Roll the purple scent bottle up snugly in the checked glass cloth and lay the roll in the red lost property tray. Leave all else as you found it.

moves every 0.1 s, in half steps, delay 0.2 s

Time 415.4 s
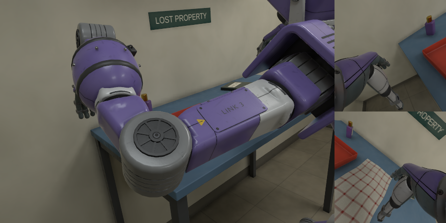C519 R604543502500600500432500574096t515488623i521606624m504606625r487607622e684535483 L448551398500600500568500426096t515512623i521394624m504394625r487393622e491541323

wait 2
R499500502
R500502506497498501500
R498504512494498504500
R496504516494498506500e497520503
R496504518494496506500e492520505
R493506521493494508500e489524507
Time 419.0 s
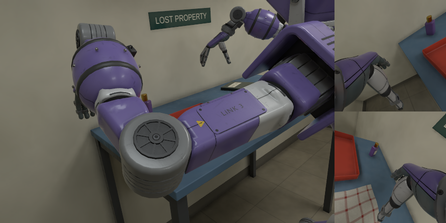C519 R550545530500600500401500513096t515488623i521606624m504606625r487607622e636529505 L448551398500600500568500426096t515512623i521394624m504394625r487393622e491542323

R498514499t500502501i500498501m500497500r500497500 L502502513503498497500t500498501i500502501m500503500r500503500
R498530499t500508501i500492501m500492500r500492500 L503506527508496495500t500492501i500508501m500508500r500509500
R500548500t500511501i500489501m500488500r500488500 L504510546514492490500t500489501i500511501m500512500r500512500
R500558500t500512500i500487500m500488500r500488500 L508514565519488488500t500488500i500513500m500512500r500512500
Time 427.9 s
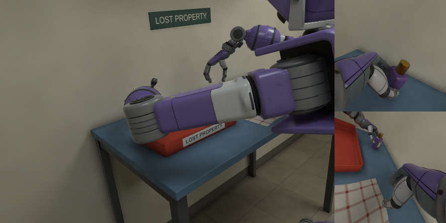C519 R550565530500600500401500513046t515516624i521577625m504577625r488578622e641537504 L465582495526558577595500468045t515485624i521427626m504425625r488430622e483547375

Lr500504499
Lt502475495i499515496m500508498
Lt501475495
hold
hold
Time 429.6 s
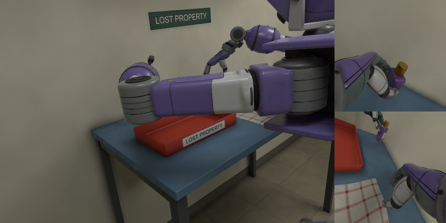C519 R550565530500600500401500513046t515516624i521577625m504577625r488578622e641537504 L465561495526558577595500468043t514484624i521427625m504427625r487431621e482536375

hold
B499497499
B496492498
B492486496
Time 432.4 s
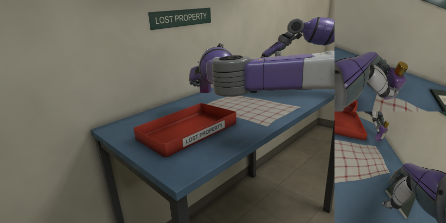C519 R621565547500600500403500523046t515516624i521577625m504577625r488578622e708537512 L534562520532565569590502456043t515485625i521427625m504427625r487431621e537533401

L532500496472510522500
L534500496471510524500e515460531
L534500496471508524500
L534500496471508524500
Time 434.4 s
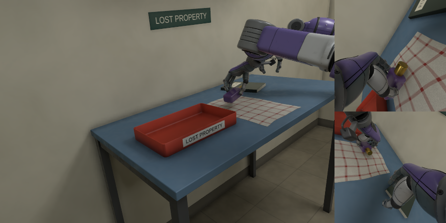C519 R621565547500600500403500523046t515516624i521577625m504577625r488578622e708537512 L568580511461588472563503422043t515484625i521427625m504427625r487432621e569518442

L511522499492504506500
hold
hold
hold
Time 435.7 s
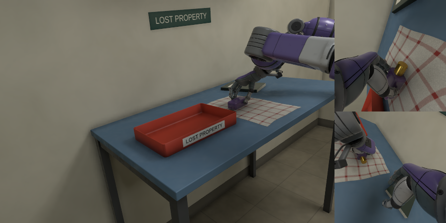C519 R621565547500600500403500523046t515516624i521577625m504577625r488578622e708537512 L572587511454582466560500420043t516484625i521427625m504427625r487432621e573522445

L498508500e496520501
L500510498
L500498500e502492500
Le502492500
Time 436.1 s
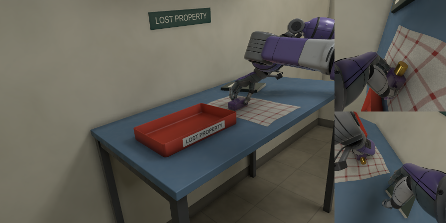C519 R621565546500600500403500523046t515516624i521577625m504577625r488578622e708537511 L572588511454582466560501420042t515484625i520427625m504427625r487431621e573525445

hold
hold
hold
hold
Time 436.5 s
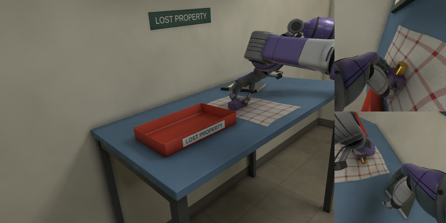C519 R621565547500600500403500523046t515516624i521577625m504577625r488578622e708537511 L572588511454582466560500420043t515484625i521427625m504427625r487431621e573525445

L500500498t500487498i500508499m500503499r500501500
Lt501500500i500501500m500501500r500500501
Lt500501500i500499500m500499500r500499500
Lt500501500i500499500m500498500r500498500
Lt500501500i500498500m500498500r500497500
Lt500502500i500497500m500497500r500496500
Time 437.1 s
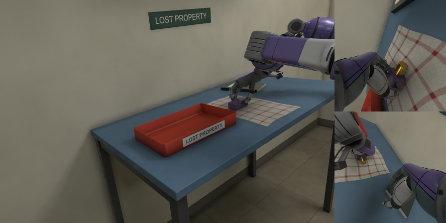C519 R621565547500600500403500523046t515516624i521577625m504577625r488578622e708537511 L572588511454582466560500420047t516487625i521425626m504425625r487431622e573524445

Lt500507500i500491500m500492500r500487500
Lt499505500m500492500r500487500
Lt499502500
hold
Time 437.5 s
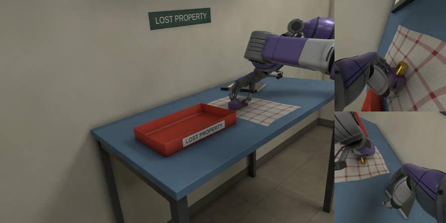C519 R621565547500600500403500523046t515516624i521577625m504577625r488578622e708537511 L572588510454582466560500420059t515492625i521417626m504418625r487419622e573524445

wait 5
L498500500
hold
hold
hold
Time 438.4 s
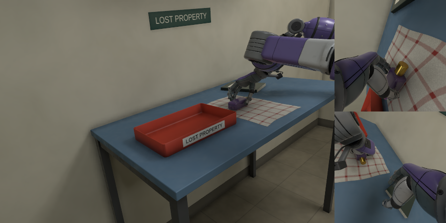C519 R621565547500600500403500523046t515516624i521577625m504577625r488578622e708537511 L572588510454582466560500420060t515491625i521416626m504416625r487416622e572524445

L500482500
R498500500500502500500 L500460500
R484504500500508500500 L498442501
R463510501500516500500 L493436502501500496500t500498500i500502500m500503500r500503500
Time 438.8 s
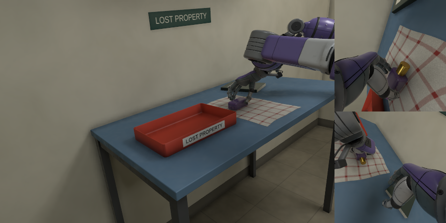C519 R621565547500600500403500523046t515516624i521577625m504577625r488578622e708537511 L572584510454582466560500420060t515491625i521416626m504416625r487416622e572522444

R441516504500524500500 L472444505507500487500t500496500i500504500m500505500r500505500e475466477
R427520502500530500500 L450460510516502479500m500505500r500505500
R419522502502534500500 L435480514519504474500t500496500i500504500m500504500r500504500
R419524502502536500500 L430496515520506470500t500496500i500504500
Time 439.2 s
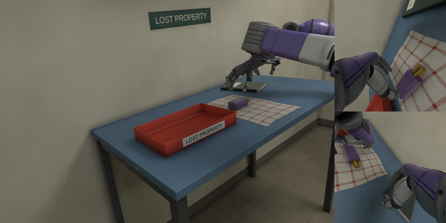C519 R612568547500600500407500536046t515516624i521577625m504577625r488578622e703537513 L568574511459586469560500420055t515489625i521419626m504420625r487419622e570517442

R420526505502536500500 L428506517522506470500t500496500
R425528504502532500500 L428512515522504470500t500495500i500503500m500502500
R427536502501528502500 L426522514521504472500t500499500i501500500m500501500
R435542502501522502500 L433532514519504474500m501500500
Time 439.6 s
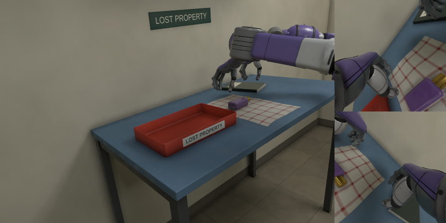C519 R594573548500600500419500559046t515516624i521577625m504577625r488578622e688538514 L554573516477596484556500417047t515484625i521423626m504422625r487422622e557519432

R444546502500518500500 L443544513516504479500i500499500m500499500e477536478
R448548501500514500500e444512486 L454552511512504484500e485534486
R458542502502512500500 L465548508509502488500
R468532502502508500500 L476536506506500491500
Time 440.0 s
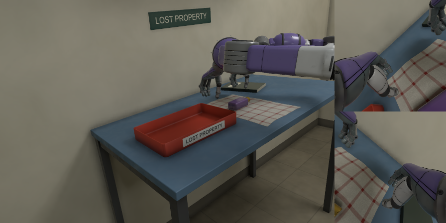C519 R581582548500600500429500571046t515516624i521577625m504577625r488578622e673541512 L541581519494600496554500416046t515484625i521423626m504423625r487422622e550526425

R484518500 L487520503
hold
L500500500502500500500
hold
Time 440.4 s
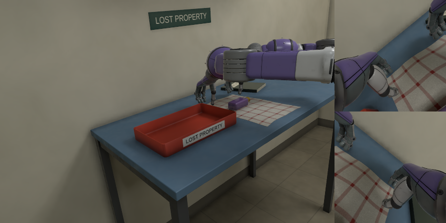C519 R575588548500600501433499574046t515516624i521577625m504577625r488578622e665543509 L537588520500600500554500416046t515484625i521423626m504423625r487422622e549532424

L500500500
R500502500500502500500 L500502500
R498514501 L502512500500502500500
R496526499 L502524500
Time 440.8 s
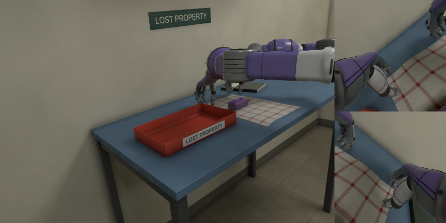C519 R575588548500600501433499574046t515516624i521577625m504577625r488578622e665543509 L537588520500600501554501416046t515484625i521423626m504423625r487422622e549532424

R498524500 L500522500
R500512500 L500514500
R500508500 L500508498
R500508500 L500508500
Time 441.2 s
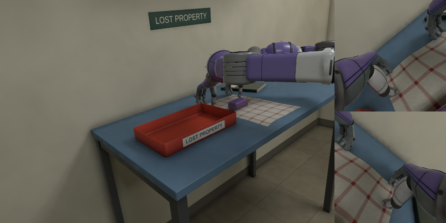C519 R575592548500600501433499574046t515516624i521577625m504577625r488578622e664545509 L537592520500600501553501415046t515484625i521423626m504423625r487422622e549534424

R500510500 L498508500
Rt500502500i500498500m500497500r500497500 L500510500t500498500i500503500m500503500r500503500
R502512499t501507500i500497500m500499500r500494500 L500510498t501493499i500504499m500502500r500506500
R503510497t501513498i500494499m500497499 L503510497t501487498i500508499m500503499r500506500
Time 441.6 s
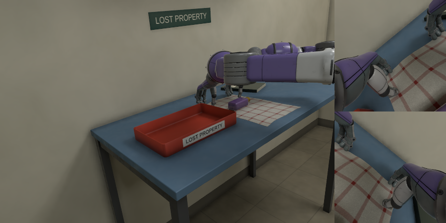C519 R575592548499600501433499574046t515517624i521577625m504577625r488578622e664546508 L537592520500600501553501415046t515484625i521423626m504423625r487422622e549535424

R503510497t502519497i500491499m500496499r500496500 L503510497t502481496i500510498m500504499r500505500
R503510497t502516497i500491499m500495500r500497500 L503510497t501484497i500509499m500505499r500503500
R503510497t501511498i500493499m500495500r500497500 L503508495t501489498i500507499m500505500r500504500
R505510495500500500500t500507498i500494499m500495500r500495500 L504508493t500494499i500506499m500505500r500504500
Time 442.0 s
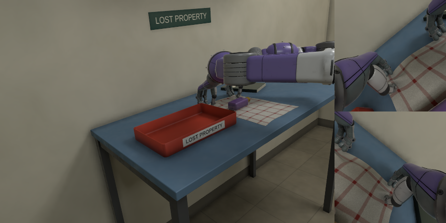C519 R575592547499600501433499575022t516533622i521568624m504572624r488571622e665546509 L538592519500600501553501415021t516467621i521433624m504428624r487430622e548535423

R505508495t500505499i500494499m500495500r500495500 L503508495t500495499i500505499m500505500r500505500
R505508495t500504499m500496500r500495500 L503508495t500496499i500505499m500504500r500504500
R505510495t500504500i500496500m500497500r500496500 L503508495t500496499i500504500m500503500r500504500
R505510495i500497500m500498500r500497500 L504508493i500503500m500502500r500503500
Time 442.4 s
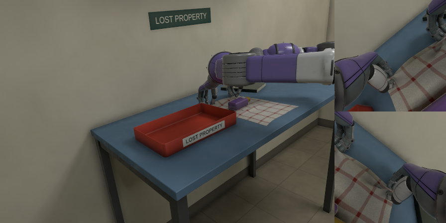C519 R576592547499600501433498574009t516540620i521562623m504566623r488566622e666546509 L539593519499600501553502415009t516460620i521438623m504434623r487434622e548535422

R505510495t500503500i500497500m500498501r500497500 L506510493t500497500i500503500m500502501r500503500
R505510495t500503499i500497500m500497501r500497500 L503510495t500497500i500503500m500502501r500503500
R503510495t500504499i500496500r500497500 L503510495
R503510495m500497500r500497500 L506510493t500496499i500504499m500502500r500503500
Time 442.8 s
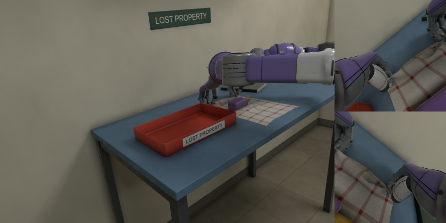C519 R577592545498600502433498574002t516543620i521559623m504562623r488561622e667547509 L540593517499600502553502415002t516457620i521442623m504439623r487439622e547535421

R506512493t500504499i500496499 L506512493m500502500
R506512493t500505499i499495499m500498500r500498500 L503510495m500502500r500502500
R505512495m500498500r500498500 L503510495t500495498i499505499
R505512495t500506498 L506510493r500501500
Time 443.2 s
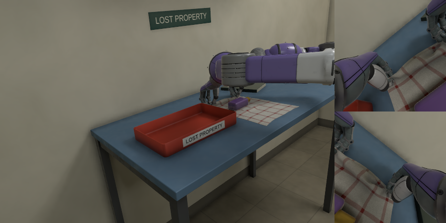C519 R577592544498600502433498575000t516544621i521558624m504559623r488559622e668547510 L540593517499600502553502415000t516457621i521442623m504441623r487442622e546535420

Ri500493498m500497500r500498500 Lm500501500r500501500
Rt501507498 Lr500501500
R502512499 Lt501494498i500506499m500501500r500501500
Ri500493498r500499500 Lm500501500
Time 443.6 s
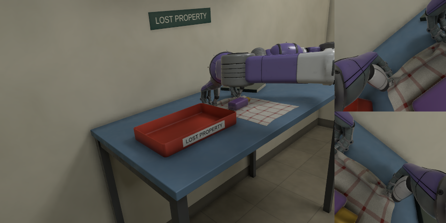C519 R578592544498600502433498574000t516544622i521558624m504558624r488556622e669547510 L541592516499600502553502415000t516457621i520443624m504442623r487443622e546534420

Rt500508497i500492498m500497499r500498500 Lr500501500
Lt501493498i500506498m500502500r500501500
Lr500501500
Ri500492497m500497499 Lr500501500
Rr500499500 Lt501492497i500507498m500501500r500501500
Lr500501500
R500510500 L500510500
R500508500 L500508500m500501500r500501500
R500506500 L500506500i499508498
R502500499 L502500499
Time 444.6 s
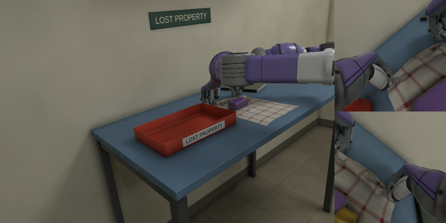C519 R578592544498600501433498575000t516544622i521557624m504557624r488553622e669547510 L541592516499600502553502415000t516457621i521443624m504444624r487445622e546534420

R506486493499500498500 L506486493496500499500t501491497m500501500
R509470490497500497500 L507472489r500501500
R507462489t501509497 L509462488498500500500i500508497m500502500
R506468491499500498500i499493498 L507468489498500500500t501490497i500509497r500501500
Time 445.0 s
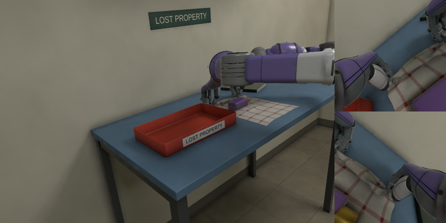C519 R578591543499600501433499575000t516544622i522557624m504556624r488553622e669546510 L542591515500600500553500415000t516457622i521444625m504445624r487446622e546534419

R503484495 L505482497m500502499r500501500
Rm500497499 L500496500t501490496m500502499r500501500
Rt501509496i499492497r500499500 Lt501490496i499510496r500502500
hold
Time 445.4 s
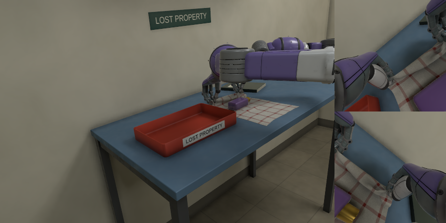C519 R580585541501600499433501575000t516546622i521554624m504556624r488553622e670544511 L543585513500600499553499415000t516456622i521443625m504445624r487447622e545531418

hold
R506482493500500502500 L506482493500500498500
R512464486497500503500 L512464484503500497500
R522454470497498505500 L522452468505500495500
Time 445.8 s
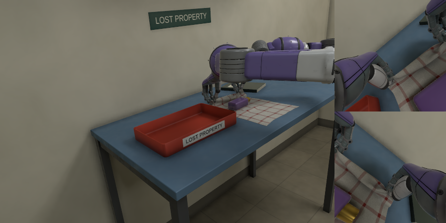C519 R580584541500600499433501575000t515546621i521554624m504556624r488552622e671543511 L543584513501600499553499415000t516456622i521443625m504445624r487449622e545530417

R532458456497498505500 L532454454503500495500e480470456
R543468445497500505500 L541464442503500495500
R548484440497500505500 L547484437503500495500
R545514443495500505500e554510505 L546514439503500495500
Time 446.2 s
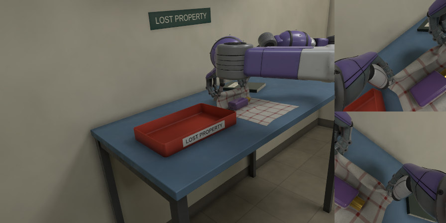C519 R585575534497600498433500574000t515546621i521554624m504556624r488552622e676541512 L548575506503600502553500415000t516456622i521443625m504445624r487449622e542526412

R537534452495500505500 L538534448504500493500
R528542464495500505500 L526542461e489520470
R518536478 L516536477501500494500m500502499e494512482
R509522490498500501500t501504499i500496499m500498500r500501500 L509524488t500494498i499508498m500501500r500498500
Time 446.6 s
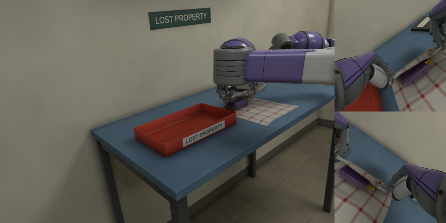C519 R594580522492600495433499574000t515546621i521554624m504556624r488552622e690545513 L558580493507600506553501415000t516456622i521443625m504445624r487449622e537528400

R503508495t500494502i500502501m500502501r500505500 Lt500503501i500502499m500498501r500494500
Rt500489503i500505501m500504501r500508500 L502502499t499510502i500498500m500495501r500492500
R503500497t500489502r500506500 L503500497
Rt500490501i500506500m500505500r500506500 L503500497t500511501i500494500m500494500r500493500
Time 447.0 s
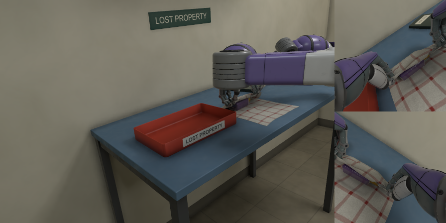C519 R595583520491599494433499574001t515541623i521556625m504557625r488557622e691546513 L559583491509599506553500415001t515459623i521443625m504443625r487444622e537529398

R503500497t500496500i500502500m500502500r500502500 L501500496t500504500i500497500m500498500r500497500
Rt500494500i500506500m500505500r500506500 L502500499t500506500i500494500m500495500r500494500
R503500495t500497500i500503500m500503500r500503500 L505500495t500502500i500497500m500497500r500497500
R513498483t500493500i500507500m500507500r500507500 L513498483t500506500i500494500m500493500r500493500
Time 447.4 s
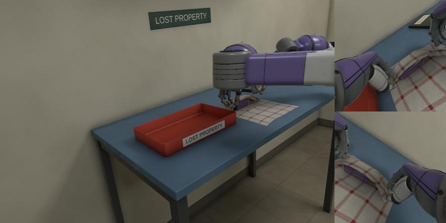C519 R596583519491599494433499574015t515532624i521562625m504562625r488562622e692546513 L560583491509599506553500415015t515468624i521438625m504438625r487438622e537529398

R522496468500498500500t500497500i500502500m500503500r500502500 L522496470500502500500t500503500i500498500m500497500r500497500
R528492462500488498500t500493500i500507500m500507500r500507500 L528492462500512502500t500508500i500493500m500493500r500493500
R531492458503476497500t500489500i500511500m500510500r500511500 L531492458499524504500t500511500i500489500m500489500r500489500
R527492459505468497500t500488500i500512500m500511500r500512500 L526492461499532506500t500512500i500488500m500489500r500489500
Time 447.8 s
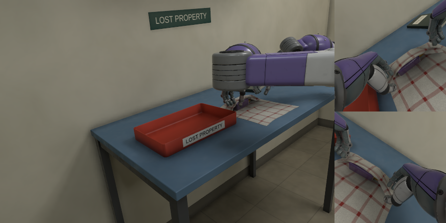C519 R599582515491599494432499573025t515527624i521567625m504567625r488567622e694546513 L563582487509599506552500414025t515473624i521433625m504433625r487432622e536530396

R523494465505466497500 L523494467499534506500e496490468
R523498467503464497500 L524496469499536506500e494490466
R525502465503464497500 L525500467499536504500e496494466
R529508458505462497500 L528508462497536503500
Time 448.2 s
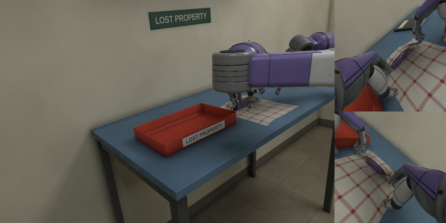C519 R606580506495600496415498553049t515515624i521579625m504579625r488580622e702545512 L569580478505600503527502404049t515485624i521421625m504421625r487421622e535528387

R533514452505462497500 L532516454497536505500
R535524449503464497500 L535526449499536506500
R533526451502468499500 L535528451499532504500
R529524458502474499500 L531524458500526502500
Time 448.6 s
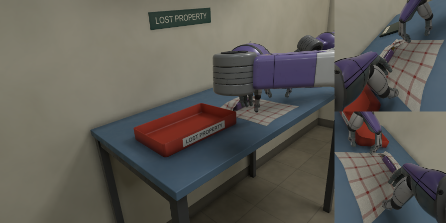C519 R613583496498600498404499528050t515514624i521579625m504579625r488580622e709545510 L576583468502600501501501400050t515486624i521421625m504421625r487421622e534529380

R522520468502482499500 L522518468500520502500
R513512483500490498500 L512510484
L503504495498504500500
R500500500 L500502500
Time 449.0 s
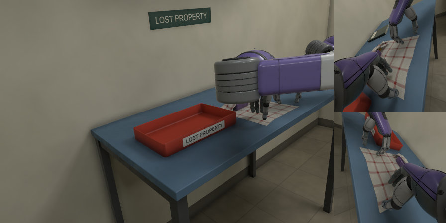C519 R617588490499600500401499514050t515514624i521579625m504579625r488580622e714546509 L581587462500600501486501401050t515486624i521421625m504421625r487421622e534531376

hold
R498502500 L500502500
R495514505 L499514504
R491524510 L498526508
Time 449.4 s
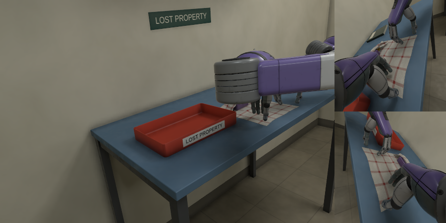C519 R617588489499600500401499514050t515514624i521579625m504579625r488580622e714546509 L581588462501600500486501401050t515486624i521421625m504421625r487421622e534531376

R493522511 L498524508500500502500
R499512504502500500500 L499512504
R502508500 L500506500
R500506500 L500506498
